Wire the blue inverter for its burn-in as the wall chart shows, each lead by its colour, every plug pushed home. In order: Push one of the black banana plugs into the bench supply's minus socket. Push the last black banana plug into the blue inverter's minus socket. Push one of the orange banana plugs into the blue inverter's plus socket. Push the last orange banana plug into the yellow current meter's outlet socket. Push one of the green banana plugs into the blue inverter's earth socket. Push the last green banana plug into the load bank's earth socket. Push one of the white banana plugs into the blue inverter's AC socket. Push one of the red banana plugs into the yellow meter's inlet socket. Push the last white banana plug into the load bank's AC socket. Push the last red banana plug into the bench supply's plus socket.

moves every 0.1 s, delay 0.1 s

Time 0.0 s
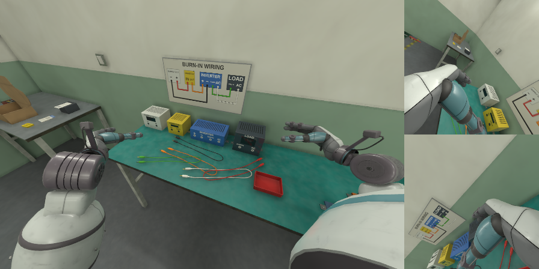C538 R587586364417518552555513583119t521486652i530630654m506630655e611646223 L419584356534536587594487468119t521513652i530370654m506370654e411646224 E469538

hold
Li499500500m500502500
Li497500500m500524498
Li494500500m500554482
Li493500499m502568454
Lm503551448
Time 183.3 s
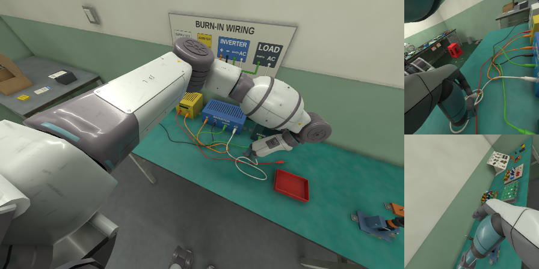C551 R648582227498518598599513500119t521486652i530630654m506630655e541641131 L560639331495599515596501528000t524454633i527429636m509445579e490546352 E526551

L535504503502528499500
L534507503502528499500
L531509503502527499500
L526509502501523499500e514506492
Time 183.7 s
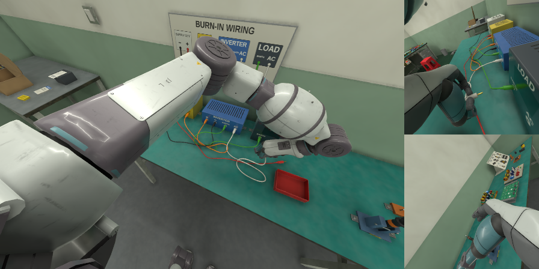C551 R647582227498518598599513500119t521486652i530630654m506630655e541641131 L574641333502598518599501488000t524454633i527429636m509445579e503544345 E526551

L521509502501518499500e505518496
L518510502501512499500e502526497
L514507502501506499500e500523497
L508506501e499518498
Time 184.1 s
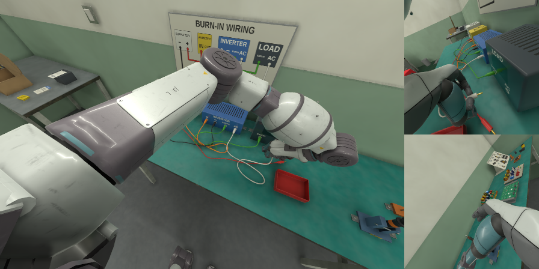C551 R647581227497518598599513500119t521486652i530630654m506630655e542640131 L583644333506598517594501466000t524454633i527429636m509445579e508549342 E526551

Le498511499
L501502500
hold
L500500500500500499500
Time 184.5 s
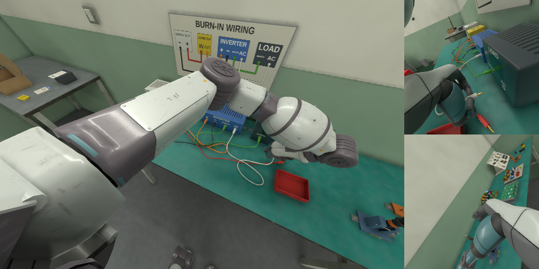C551 R648582227497518598599513500119t521486652i530630654m506630655e541641131 L585645334506598518594501465000t524454633i527429636m509445579e508555341 E526551

L500500500
hold
hold
L502502505e499505500
L504504510499501500500e498510500
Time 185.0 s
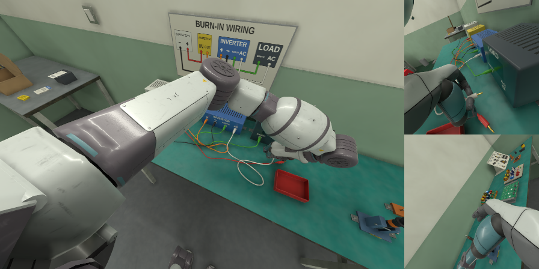C551 R647582227497518598599513500119t521486652i530630654m506630655e541641131 L585645333507598518594500465000t524454633i527429636m509445579e508555341 E526551

L507506516498501501500e497516499
L509506519498502501500e498520497
L510505519e498521496
L509503518499501500500e499518496
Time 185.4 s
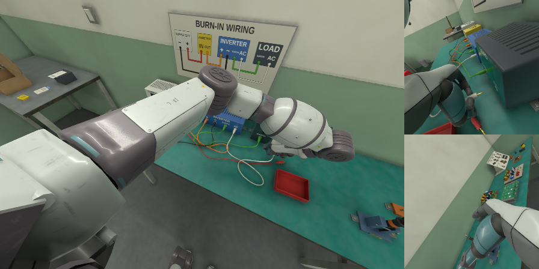C551 R647582227498518598599513500119t521486652i530630654m506630655e541640131 L587647339506599515593500464000t524454633i527429636m509445579e507561341 E526551

L507502514e499515497
L504501510e500511498
L503500507e501505499
L503500505
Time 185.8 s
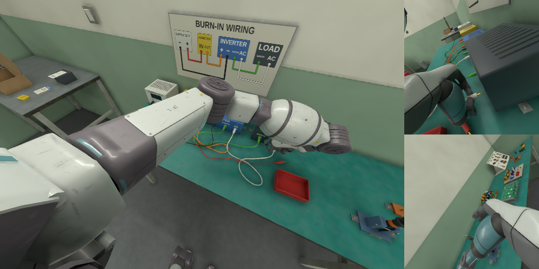C551 R647582227498518598599513500119t521486652i530630654m506630655e541640131 L590648345505599513593500463000t524454633i527429636m509445579e506567339 E526551

L503500504501500500500
L502500504
L502500504
L502500504
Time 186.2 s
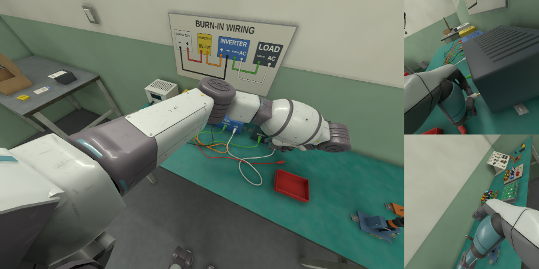C551 R647582227498518598599513500119t521486652i530630654m506630655e541640131 L591648347505599514593500463000t524454633i527429636m509445579e507567339 E526551

hold
hold
hold
L501500502
L502500503t503481489i505522485m500499500
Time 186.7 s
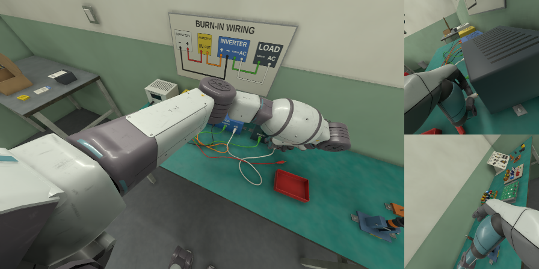C551 R647581227498518598599513500119t521486652i530630654m506630655e541640131 L592648348505599514593500463000t524454633i527429636m509445579e508567339 E526551

L503500505
L504500506
L505500506
L505500505
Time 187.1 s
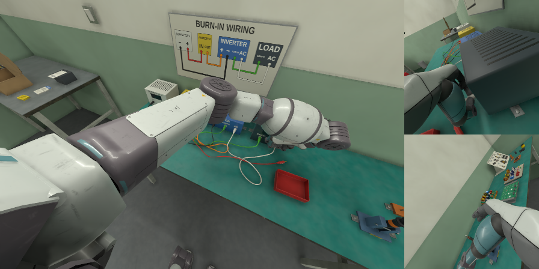C551 R647581227498518598599513500119t521486652i530630654m506630655e542640131 L593648350505599514593500463000t524454633i527429636m509444579e508567339 E526551

L505500506
L506501506
L507501507i505521486
L507501507
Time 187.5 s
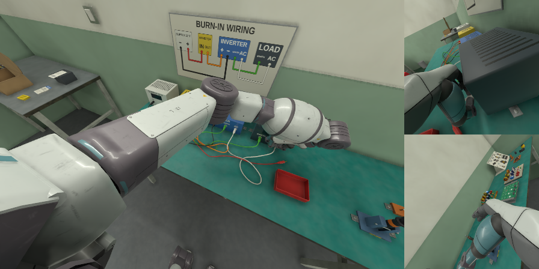C550 R648581227498518598599513500119t521486652i530630654m506630655e542641132 L593648351505599515593500463000t523454632i527428636m509444579e509567338 E526551

L507500507
hold
hold
hold
L504500505
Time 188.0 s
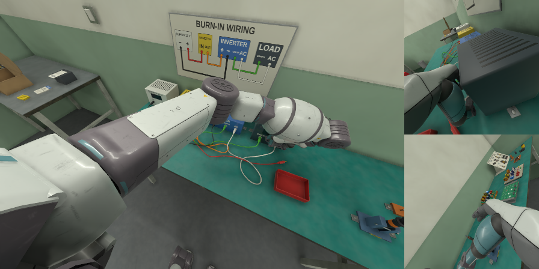C551 R648581227498518598599513500119t521486652i530630654m506630655e542641131 L594648352506599515593500464000t523453632i527428636m509444579e510567338 E526551

L503500506
L500500502
L498500498t504486492i504517490
Lt501495497i501506497
L499501498t499500500i500499500
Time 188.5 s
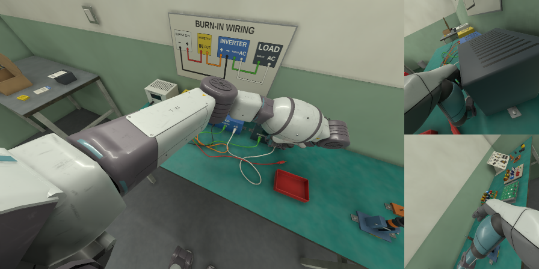C551 R647582227497518598599513500119t521486652i530630654m506630655e541640131 L593648351506599515593500463000t524454633i527428636m509444579e508566338 E526551

Lt499500500
Lt499501500i500499500
Li500499500
Lt499503500i499497500
Lt499504500i499496500
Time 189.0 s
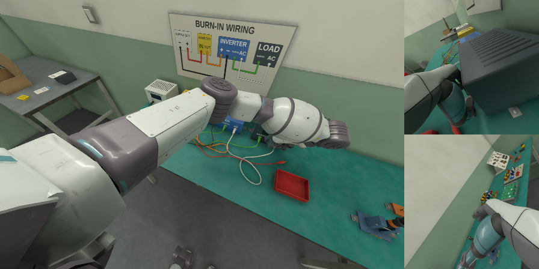C551 R647582227498518598599513500119t521486652i530630654m506630655e541640131 L593648351506599515593500463000t523455633i527427636m509444579e508567338 E526551

Lt499504500i499496500
Lt501502500i500499500m500501503
L500499500m500502508
Li500501499m500502509
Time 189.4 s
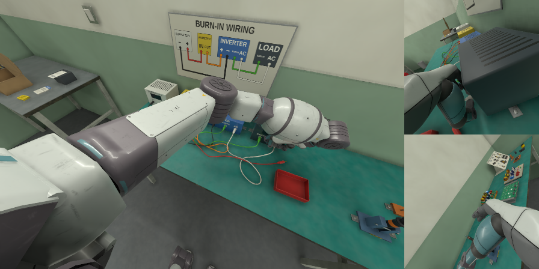C551 R647582227498518598599513500119t521486652i530630654m506630655e541640131 L593648351505599514593500463005t522459633i526422636m509444579e508567338 E526551

L500499500i500501499m500501509
L499495499m500500506
L499490498t501500501m500499504
L498488496500503501500m500499503
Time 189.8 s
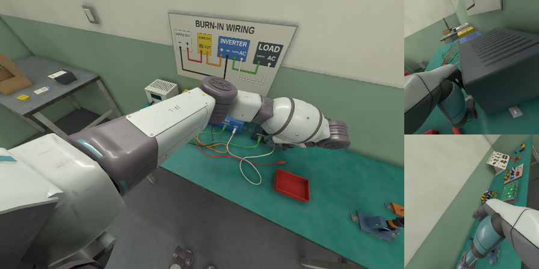C551 R647582227497518598599513500119t521486652i530630654m506630655e541640131 L592647350505599514593500463004t523459633i526424635m509446590e508566339 E526551

L497489494500507501500
L496490492501511502500e496483506
L496491491502514502500t500501500i500499500e499474506
L496492490502516503500e501467506
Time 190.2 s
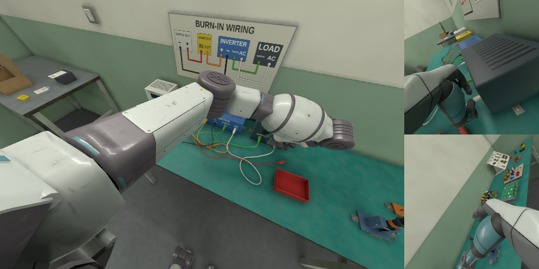C551 R647582227497518598599513500119t521486652i530630654m506630655e541640131 L591643348505599515589502455004t524459634i526424635m509445593e506562341 E526551

L495493488502517503500e501467505
L495495487502517503500e499474504
L496496486502517503500
L497501485502517503500
